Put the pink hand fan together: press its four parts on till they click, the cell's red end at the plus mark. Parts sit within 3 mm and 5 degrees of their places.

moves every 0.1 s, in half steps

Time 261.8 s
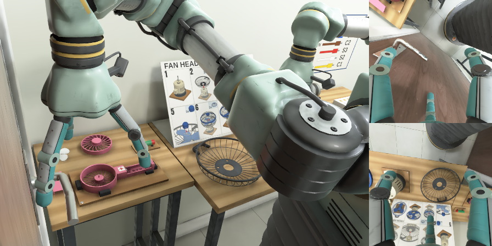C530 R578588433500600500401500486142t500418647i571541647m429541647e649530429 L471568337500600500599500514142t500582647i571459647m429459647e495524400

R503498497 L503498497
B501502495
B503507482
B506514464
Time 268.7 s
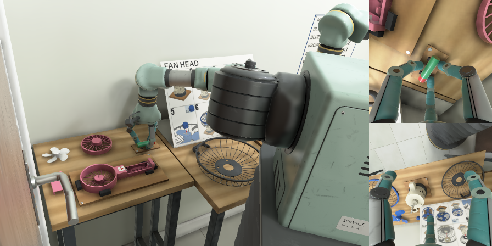C530 R599588441500600500402500522142t500418647i571541647m429541647e663529413 L480645465499600500400499501034t500525646i522487647m478488647e544571438

hold
hold
hold
hold
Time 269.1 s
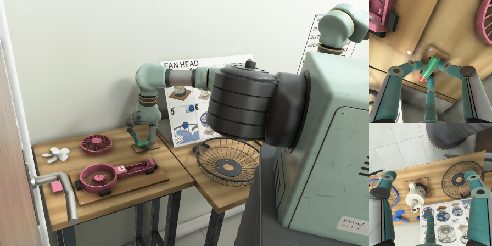C530 R599588441500600500402500522142t500418647i571541647m429541647e663529413 L481645464499600500400499501034t500525646i522487647m478488647e545571438

Lt500498501i497502500m503501500
Lt500496501i495503500m505502500
Lt500495500m505503500
Li498501499m503501499
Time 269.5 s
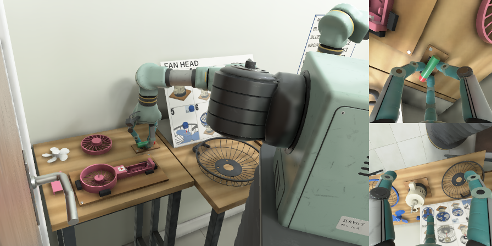C530 R599588441500600500402500522142t500418647i571541647m429541647e663529413 L481645464499600500400499501027t500522647i518490647m480489648e545571438

Lt500495498i495503498m507503497
hold
hold
L502496497i496504498
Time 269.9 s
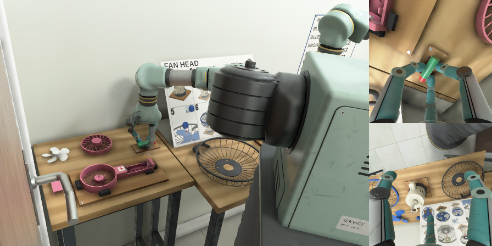C530 R599588441500600500402500522142t500418647i571541647m429541647e663529413 L481645464499600500400499501024t500520646i517490647m481491647e545571438

Li495504498m507501498
L503472495t500496499
L502444492500498500500i494505497m508501497
L503420483500474500500m506500498
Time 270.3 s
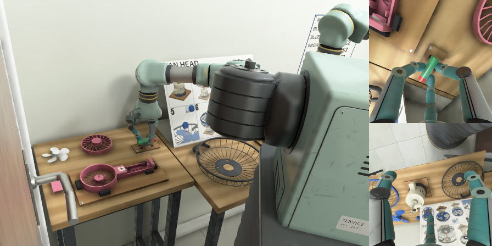C530 R599588441500600500402500522142t500418647i571541647m429541647e663529413 L481640464499600500400499500022t500519646i517490647m484491646e545569439

L503416472500442500500t500498499i495504497m503499499
L503436460498412499500i495503498m503501499
L501460454500394500500
L499482451500386500500t500497499m504502499e507512495
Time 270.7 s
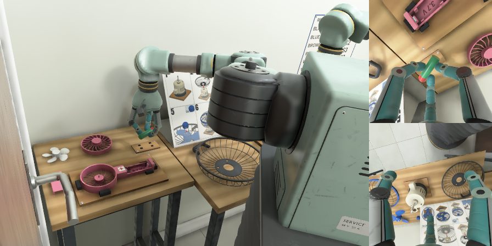C530 R599588441500600500402500522142t500418647i571541647m429541647e663529413 L481630458499600500412499453022t500519646i518490647m484492646e548563439

L499494451500384500500i494504497m505502498
L499498451500384500500t500496499i492504497
L501500452498384499500m505501498
L500500449498382499500
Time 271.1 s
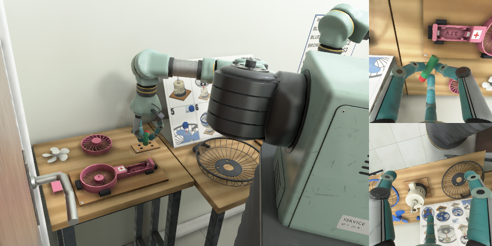C530 R599588441500600500402500522142t500418647i571541647m429541647e663529413 L481630450500600499460499408021t500518646i517490647m485493645e550567438

L499498451500382500500
L499498451500382500500i493505496
L501498452500384500500e502528492
L499498451501384498500e500526493
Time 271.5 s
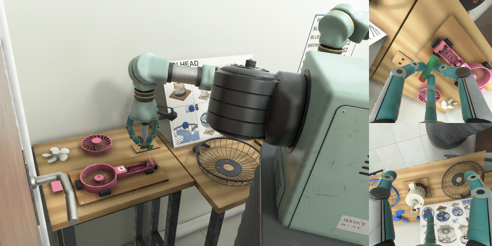C530 R599588441500600500402500522142t500418647i571541647m429541647e663529413 L480631442500600499527499404020t500518646i517490647m485493645e550573437

L500500449500384500500e501528491
L500498449500382500500
L500500449498382499500
L501498452500382500500
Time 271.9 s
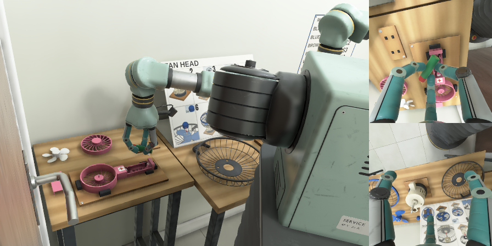C530 R599588441500600500402500522142t500418647i571541647m429541647e663529413 L480631434501600500582499442020t500518646i517490647m485493645e549577435

L499500451500386500500
L501510459500400500500t500497498i493505497m505499498
L501522466500422500500
L500522479500452500500
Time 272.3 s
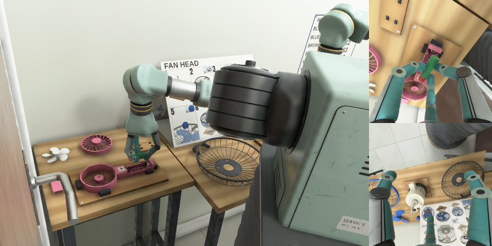C530 R599588441500600500402500522142t500418647i571541647m429541647e663529413 L480634428501600500600499494020t500518646i518490647m485492645e548584432

L500512488500476500500t500498499i493504497m503501499
Li494503498m502501500
hold
Lm503500499
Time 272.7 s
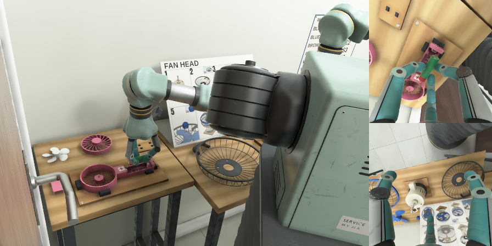C530 R599588441500600500402500522142t500418647i571541647m429541647e663529413 L480635427501600500600499501021t500518646i517490647m484493646e548587431

hold
L500500500500504500500
L496504502499508502500
L496512502
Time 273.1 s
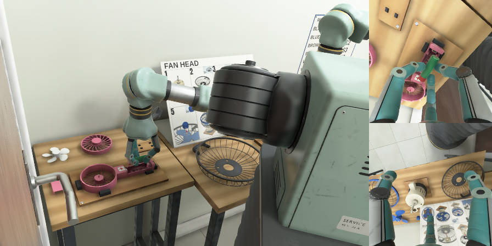C530 R599588441500600500402500522142t500418647i571541647m429541647e663529413 L480635427501600500600499499021t500518645i517490647m485493646e548587431

L497516501499506502500
L499518497e504520489
L501516498e503516490
L500514496502500501500e505516491
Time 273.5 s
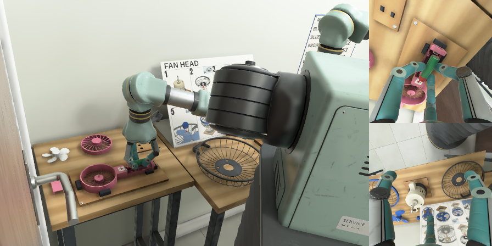C530 R599588441500600500402500522142t500418647i571541647m429541647e663529413 L479639428500600499600500497021t500518645i517490647m485493646e548590429

L501512498e503514490
L501510498
L501506498
L502504497
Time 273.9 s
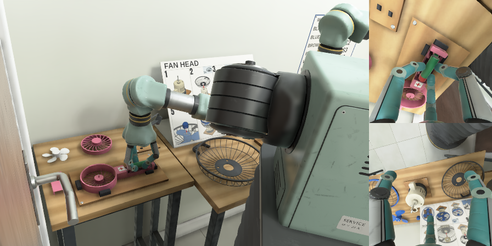C530 R599588441500600500402500522142t500418647i571541647m429541647e663529413 L479641428500600500600500497021t500518645i517490647m485493646e548592428

L502502497
hold
L501498498
L501498498
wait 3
L499496497t500499500i496504498m503499499
L499492497i498502499m501500500
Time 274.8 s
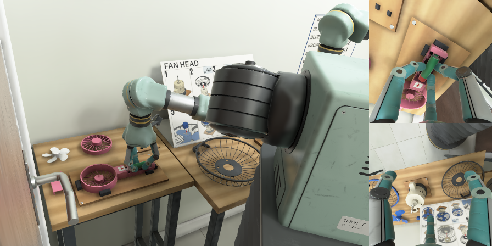C530 R599588441500600500402500522142t500418647i571541647m429541647e663529413 L479642428500600500600500497021t500518646i518490647m485493645e548593428

L499472497t500501500i500499500m499500500
L501454498t500502500i501499500m498499500
L500454500t500503500i502498500m497498500
L497470505t500504500i504498500m496497500
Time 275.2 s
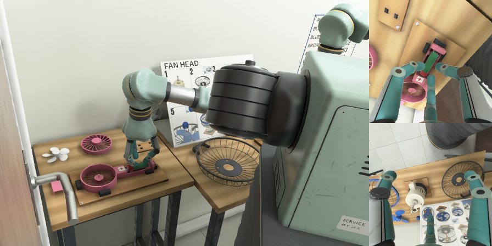C530 R599588441500600500402500522142t500418647i571541647m429541647e663529413 L479636428500600500600500497026t500521646i519488647m482492646e548588430

L491490516t500504500m496496500
L485500526t500504501m496497501
L487506522m498497501
L493508512i500500499
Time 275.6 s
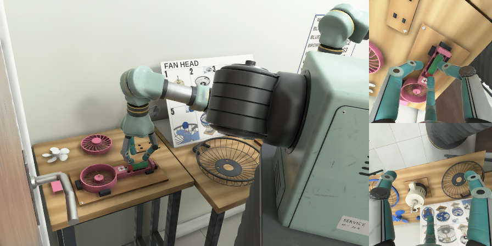C530 R599588441500600500402500522142t500418647i571541647m429541647e663529413 L477636432500600500600500497034t500525647i522487647m479488646e546588431

L499510502m499499500
L502512497
L503520495
L502530497
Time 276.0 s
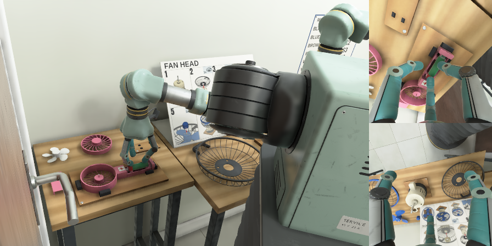C530 R599588441500600500402500522142t500418647i571541647m429541647e663529413 L477639431500600500600500497034t500525647i522487646m479487646e546590430

L501536498m499500501
L501536498
L501532498
Lt500502501
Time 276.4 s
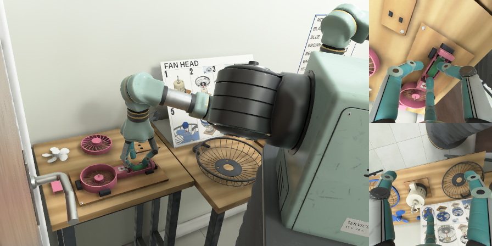C530 R600588441500600500402500522142t500418647i571541647m429541647e663529413 L477640431500600500600500497034t500523645i522487646m478486645e545593428

Li499501499m498501501
Lt500502501m499501501
Li499501500
L498522499t500501501i499501500m501502501
L494484499502504501500t500498500i495503498m505505499
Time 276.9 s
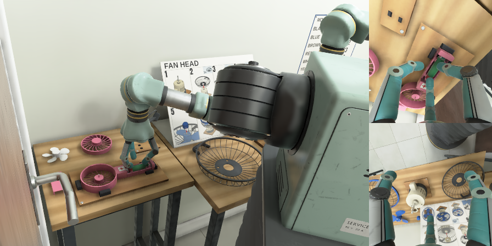C530 R600588441500600500402500522142t500418647i571541647m429541647e663530413 L477640431500600500600500497033t500524644i521488646m478486644e545593429

L483446502502512501500t500494499i490506495m510508497
L446432505502534501500t500492498i489506495m512508496
L409438509502556501500t500506503i507496503m495497503e412426551
L377468512500574500500t500509503
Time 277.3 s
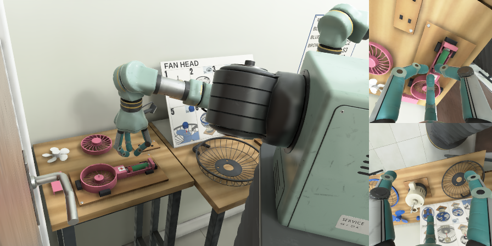C530 R599588442500600499402500522142t500418647i571541647m429541647e663529413 L470633433500600500598500482017t500519644i513493643m486492643e539584435

L371486515500576500500
L408494511500556500500
L453496505
hold
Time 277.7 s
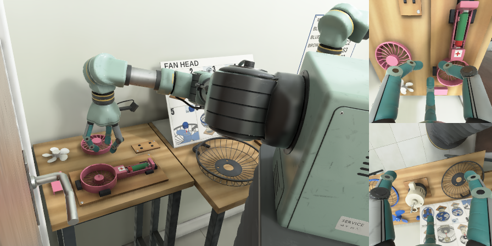C530 R599588441500600500402500522142t500418647i571541647m429541647e663529413 L453631435501600500586499449037t500527646i523487647m477487647e522579438

hold
L504496498m499500500
hold
hold
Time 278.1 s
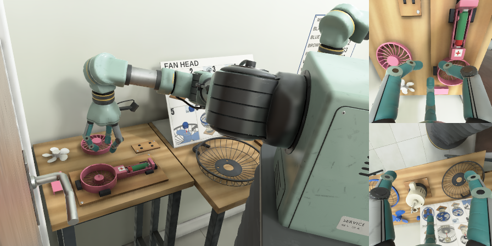C530 R599588441500600500402500522142t500418647i571541647m429541647e664529413 L453631435500600500586500448038t500527647i523487647m477487647e522579437

L477494500500514500500
L453490505500530500500
L420486511500548500500
L400486516502560501500
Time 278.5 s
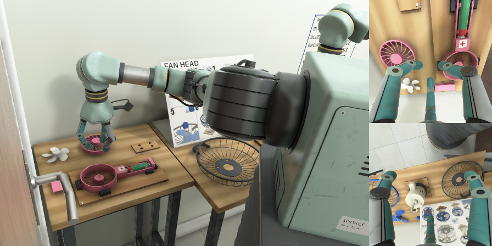C530 R599588441500600500402500522142t500418647i571541647m429541647e663529413 L447631436500600500578499437038t500527647i523487647m476487647e516577438

L388494518502568501500
L386504517502570501500
L387520515502570501500
L392528513502566501500
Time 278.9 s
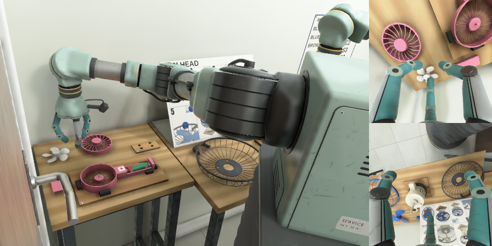C530 R599588441500600500402500522142t500418647i571541647m429541647e664529413 L428631439501600500548499412038t500527646i523487647m476487647e497575434

L407528513502556501500
L428524509502544501500
L458512505502528501500
R504498498
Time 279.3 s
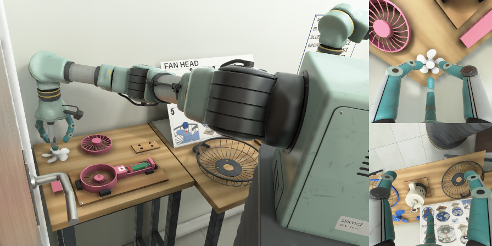C530 R599588441500600500402500522142t500418647i571541647m429541647e664530413 L414636441501600500521500402038t500527646i523487647m476487647e482575427

hold
hold
hold
L500518500t500496500i496502500m504502500
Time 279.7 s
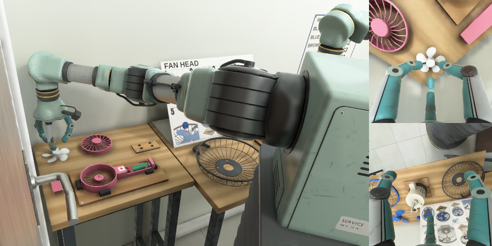C530 R599588441500600500402500522142t500418647i571541647m429541647e664530413 L413636442500600500519500402038t500527646i523487647m476487647e482575427

L498538499501498503500t500495500
L498548499t500495500m504502500
L499542497t500497499i495503498m504502498
L503528499t500499500i499501500m501500500
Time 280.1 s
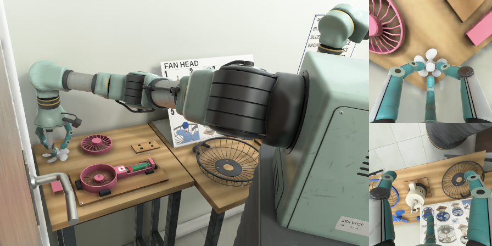C530 R599588441500600500402500522142t500418647i571541647m429541647e664530413 L413643442499600500520500402028t500522646i519489647m481489646e481579425

L502516497500500500500
L502506497m500500501
hold
hold
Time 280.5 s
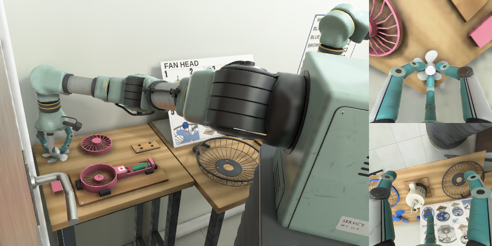C530 R599588441500600500402500522142t500418647i571541647m429541647e664530413 L413645442499600500520500402027t500521646i519490647m481489647e481581424

Lt500501501
hold
Lt500502501i501499500
hold
Lt500497501i496501500m504502500
